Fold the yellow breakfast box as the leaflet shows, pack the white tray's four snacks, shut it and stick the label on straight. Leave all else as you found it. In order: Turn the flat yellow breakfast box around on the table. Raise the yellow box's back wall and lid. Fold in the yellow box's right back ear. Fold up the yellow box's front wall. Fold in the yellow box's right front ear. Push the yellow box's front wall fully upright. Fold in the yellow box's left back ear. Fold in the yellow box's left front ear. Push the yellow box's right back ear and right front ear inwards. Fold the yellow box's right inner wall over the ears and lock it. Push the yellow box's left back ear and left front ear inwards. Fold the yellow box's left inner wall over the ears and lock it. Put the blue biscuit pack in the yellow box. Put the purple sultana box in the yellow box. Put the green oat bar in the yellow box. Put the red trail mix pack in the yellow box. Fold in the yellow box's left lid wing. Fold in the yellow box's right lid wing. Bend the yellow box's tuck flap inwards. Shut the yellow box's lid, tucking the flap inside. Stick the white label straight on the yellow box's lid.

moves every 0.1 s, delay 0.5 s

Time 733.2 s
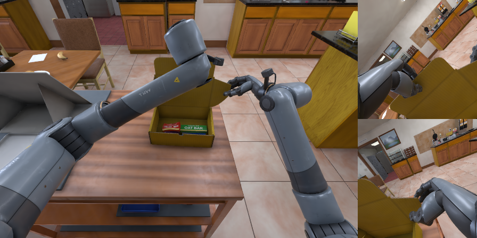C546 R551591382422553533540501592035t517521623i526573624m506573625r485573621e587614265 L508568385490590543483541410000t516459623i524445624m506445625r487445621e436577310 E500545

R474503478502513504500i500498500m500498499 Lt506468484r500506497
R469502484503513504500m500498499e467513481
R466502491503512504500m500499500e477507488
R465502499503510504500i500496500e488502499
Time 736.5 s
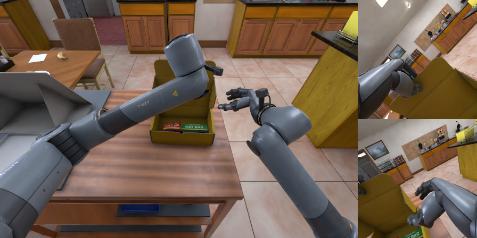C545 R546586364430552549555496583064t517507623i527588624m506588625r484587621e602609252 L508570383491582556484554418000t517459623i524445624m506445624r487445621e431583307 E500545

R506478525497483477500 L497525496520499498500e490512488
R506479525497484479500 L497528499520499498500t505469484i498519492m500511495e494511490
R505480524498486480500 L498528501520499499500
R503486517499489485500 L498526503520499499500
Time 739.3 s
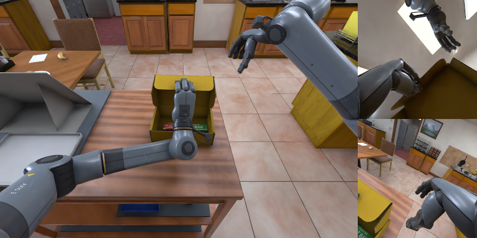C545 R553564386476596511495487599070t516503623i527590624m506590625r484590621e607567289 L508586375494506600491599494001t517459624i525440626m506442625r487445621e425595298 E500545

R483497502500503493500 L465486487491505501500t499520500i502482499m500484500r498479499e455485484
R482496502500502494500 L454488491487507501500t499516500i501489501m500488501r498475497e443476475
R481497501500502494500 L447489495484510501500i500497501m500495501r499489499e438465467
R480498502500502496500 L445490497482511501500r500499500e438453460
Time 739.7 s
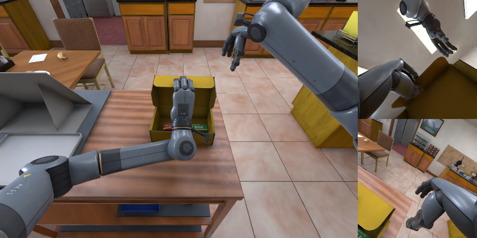C546 R546563387487599511498489599070t516503623i527590624m506590625r484590621e600563296 L505582371494508600490599492012t517465623i525436625m506436624r486439621e420594296 E500545

R478499503500501498500 L446491498481511502500e445443455
R477500504 L452495503478510500500r500504501e460442458
R476500504 L461503512473507497500e475450468
R478500505 L471510521470503495500e490461487
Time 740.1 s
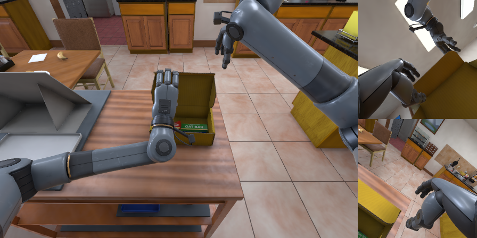C546 R539562388497599511501489599070t516503623i527590624m506590625r484590621e594560301 L489578367502522597488597478053t516486624i527416625m506418625r484414620e397584287 E500545

R479500505500500500500 L479515527468501493500
R479501505 L485518528467501494500
R480501504 L491518524471504498500e508473516
R481500503 L495518521475507500500e511473520
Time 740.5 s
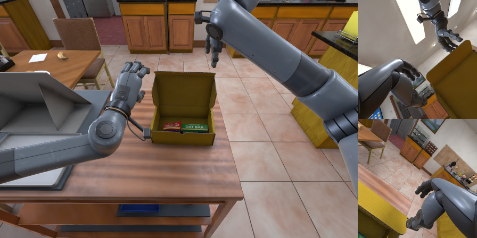C546 R529561390500599510502490599070t516503623i527590624m506590625r484590621e587558305 L469576367516552584482585451055t516489624i527418625m506418625r484417621e379561270 E500545

R484499503 L499517519479510502500
R485499503 L503517516482513504500
R486501502 L505517515484515506500
R486501502 L505517515484515506500e523488530
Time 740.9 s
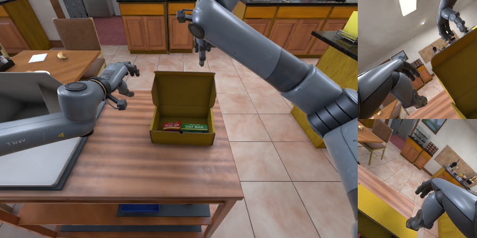C546 R521561391501599510502490599070t516503623i527590624m506590625r484590621e581557308 L461583376522580555486559421055t516489624i527418625m506418625r484417621e379552271 E500545

R484500503 L507519516482517507500e527504535
R482499504 L509522516480519507500e535517542
R480500504 L511526516480520506500
R479501504 L513532516483518505500
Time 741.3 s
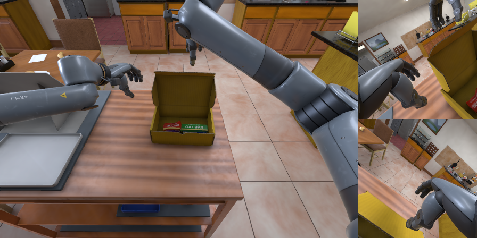C546 R514561393500599510502490599070t516503623i527590624m506590625r484590621e576556310 L460591383526594524472531409055t516489624i527418625m506418625r484417621e385541281 E500545

R477500504 L516539513488513504500
R476499504e479490503 L517547508494506502500
R478499503 L515545505
R482499502 L510535504
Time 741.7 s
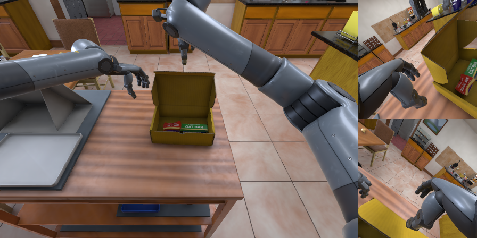C546 R506561395500599510502490599070t516503623i527590624m506590625r484590621e570554312 L462599389518598493448503414055t516489624i527418625m506418625r484417621e397541296 E500545

R488500501 L507523503
L504510501
L502502500
hold
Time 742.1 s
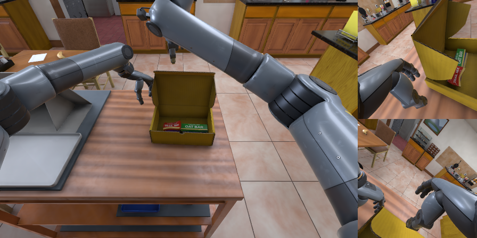C546 R496561397500599510502490599070t516503623i527590624m506590625r484590621e559551313 L469618394510595471433485428055t516489624i527418625m506418625r484417621e418555310 E500545

hold
hold
hold
R500499498 L499500501
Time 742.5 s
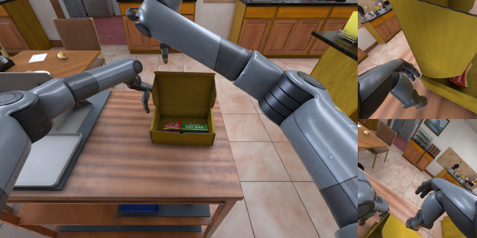C546 R492561397501599510502490599070t516503623i527590624m506590625r484590621e556550313 L472627395510595471433485427055t516489624i527418625m506418625r484417621e421558310 E500545

hold
R501499499 L500500500
hold
hold
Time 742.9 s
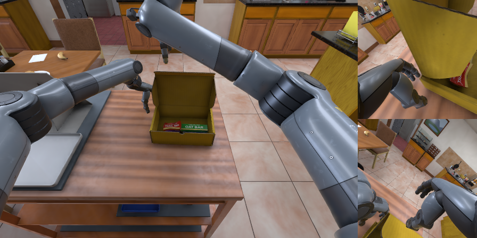C546 R492561397500599511502489599070t516503623i527590624m506590625r484590621e556551313 L472627395510595472433485427055t516489624i527418625m506418625r484417621e421558311 E500545

R500502497 L500500499
R500505494
R500508490
R500511488
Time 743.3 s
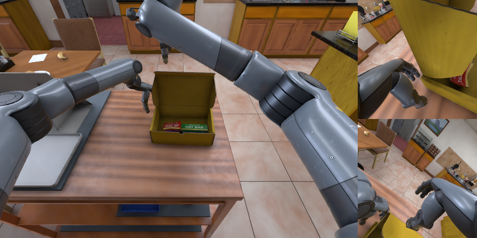C546 R492561397500599511502489599070t516503623i527590624m506590625r484590621e557551313 L472627395510595472433485427055t516489624i527418625m506418625r484417621e421558311 E500545

R499513487
R499513486499500500500
R499513482
R499513478499500500500 L501500499
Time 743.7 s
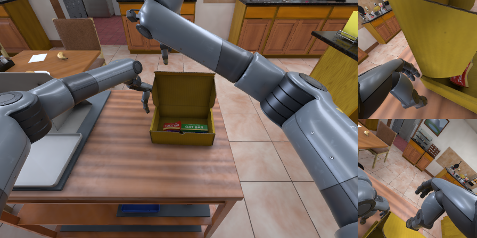C546 R492562395500599511502489599070t516503623i527590624m506590625r484590621e558553313 L472627395510595472433485427055t516489624i527418625m506418625r484417621e421558310 E500545

R499514477498500500500 L501500497499501499500
R499516478 L501500495498502499500
R498518480497500500500 L501500493498502499500
R498520481497500500500t500499501e507509498 L502500492498502499500
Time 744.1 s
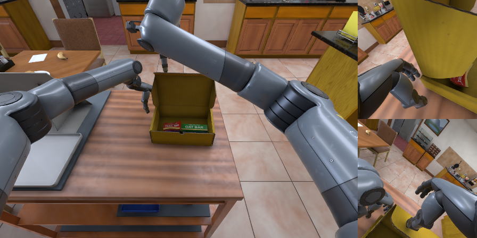C546 R491568389500599510502490599070t517503623i527590624m506590625r484590621e562558312 L472627395510595472433485427055t516489624i527418625m506418625r484417621e421558310 E500545

R499521482497500499500 L502500492498502499500e497496499
R499522484497500500500 L502500492498502499500e498496500
R499524486497500500500t501500500 L501499495
R500525488498500500500 L501500497
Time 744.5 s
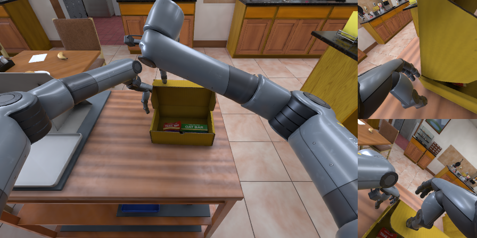C546 R491573381500600509502491600069t517504623i527590624m506590625r484590621e565562312 L472627394510595470432485428055t516489624i527418625m506418625r484417621e421559310 E500545

R500526490
R500527492501500500500
R500526493504500500500
R500525495507500500500t501503500 Li500502500
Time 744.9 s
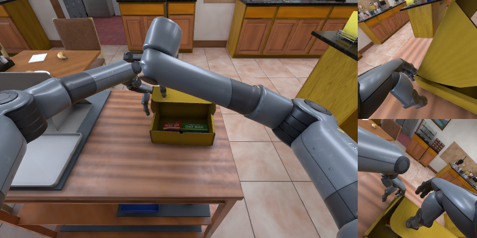C546 R490582373500600504502496600070t517503624i527590624m506590625r484590621e568566311 L473626390510594467430484431055t516489624i527418625m506418625r484417621e419557310 E500545

R500525496508500500500t501504500
R500524497509500500500t501506500
R500521498510500500500 Li500503500
R501518499510500500500t501508501
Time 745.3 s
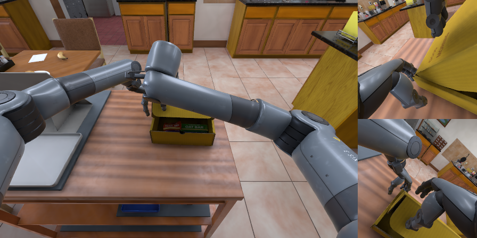C546 R490594368500600503502497600072t517501624i527590624m506590625r484590621e571574308 L473626390511594467430484430056t516489624i527416625m506418625r484417621e419557310 E500545

R501514499509500500500t500508501
R501512499506501500500t500509501 Li500504500
R500509499502501500500e501501499
R500507499498500500500t500509501
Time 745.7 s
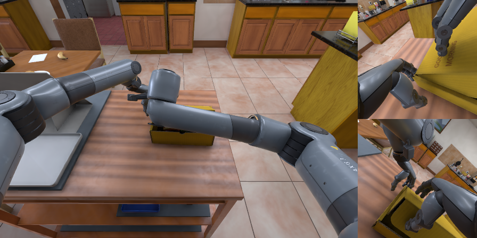C546 R489602367500599513502487599074t517499623i527590624m506590625r484590621e573579306 L473626390511594467430484430056t516489624i527416625m506418625r484417621e419557310 E500545

R501503498496500499500t501509500
R501501497493500500500 Li500504500
R501500496488500500500t501508500
R501500494484500500500
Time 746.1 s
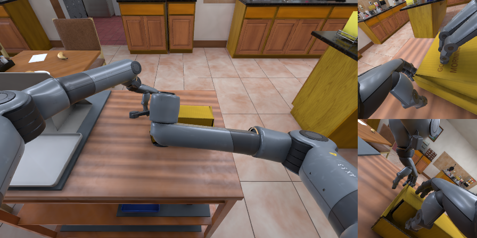C546 R489609365500597524503476597072t517501623i527590624m506590625r484590621e575582303 L473626390511594467430484430056t516489624i527416625m506418625r484417621e419557310 E500545

R501502492485500500500i500496501m500493501 Li500504500
R501505490487500500500m500491500
R500510489491500500500t500505500i500495501m500489500 Li500499500
R500512491495500500500t500502500i500498500m500490500 Li500497500
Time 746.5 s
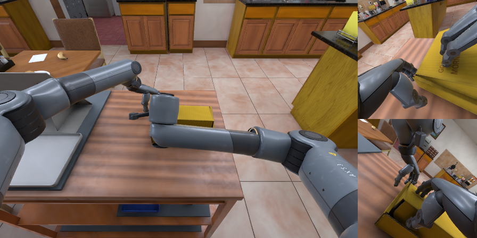C546 R489610363500599517502483599073t517504623i528592624m506594624r484590621e575582304 L473627390511594467430484430055t516489624i527417625m506418625r484417621e419557310 E500545

R500511494497500500500t500496500i500501500
R500509497t500494500 Li500498500
Rm500499500
R500504499
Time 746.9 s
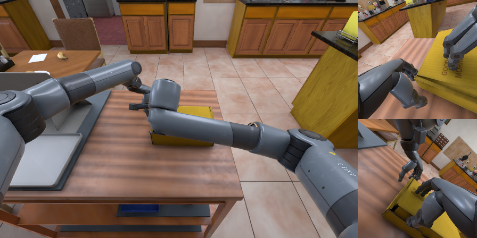C546 R490610360500600500502500600068t517508624i528590625m506595625r484590621e574582304 L473627389510594467430483431053t516489624i526421625m506418625r484417621e419557310 E500545

Rt500498500m500501500
Rm500502500
R500503500 L499500501
R500498500m500503501 L497496502
